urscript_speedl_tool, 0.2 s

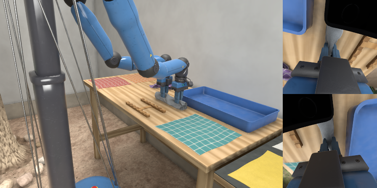R 227 436 1157, -2 100 3, 79 0 61, 15. L 153 435 1253, 2 100 -2, -80 0 -61, 15. Base. Camera 478, 0 32 95, 100 -1 0

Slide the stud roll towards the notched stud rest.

speedl(in_tool([0.000, 0.001, 0.002, 0.00, 0.00, 0.00]), a=5) # right
rq_move(241) # right
speedl(in_tool([0.000, -0.001, 0.005, 0.00, 0.00, 0.00]), a=5) # left
rq_move(241) # left
set_base([0.000, 0.000, 0.00])
